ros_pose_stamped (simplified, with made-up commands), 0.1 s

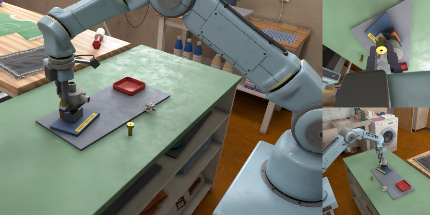R 694 138 137, 0 0 -100, 97 -25 0, 21. Base. Camera 72 658 586, 43 -74 -52, -84 -54 9
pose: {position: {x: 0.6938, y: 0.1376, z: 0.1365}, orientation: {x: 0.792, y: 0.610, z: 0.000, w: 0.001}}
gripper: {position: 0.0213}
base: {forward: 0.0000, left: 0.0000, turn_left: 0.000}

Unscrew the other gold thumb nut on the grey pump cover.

pose: {position: {x: 0.6937, y: 0.1326, z: 0.1375}, orientation: {x: 0.631, y: 0.776, z: 0.000, w: 0.001}}
gripper: {position: 0.0117}
base: {forward: 0.0000, left: -0.0002, turn_left: 0.000}
